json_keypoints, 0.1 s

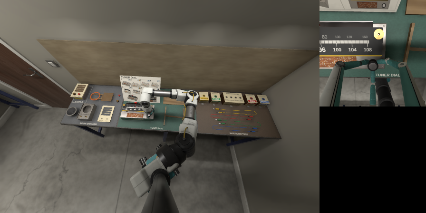R 441 -192 101, 0 0 -100, -93 -38 0, 28, tips 0 -20 198, 17 10 199, -18 11 199. Base. Head -35 62. Camera 34 -46 1080, 38 -26 -89, -57 -82 0
{"arm": {"points": [440.7, -191.8, 220.8, 462.8, -183.1, 100.7, 418.4, -201.3, 100.8], "thumb": [0.0, -19.7, 198.3], "index": [17.5, 10.3, 199.2], "middle": [-18.2, 11.0, 199.0]}, "base": [0.0, 0.0, 0.000], "head": [-0.606, 1.084]}

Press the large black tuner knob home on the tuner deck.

{"arm": {"points": [440.1, -191.7, 219.3, 455.4, -185.9, 99.3, 424.6, -198.4, 99.3], "thumb": [0.0, -6.3, 194.3], "index": [-3.2, -0.2, 191.2], "middle": [1.5, 0.8, 191.3]}, "base": [0.0, -0.1, 0.000], "head": [-0.603, 1.085]}
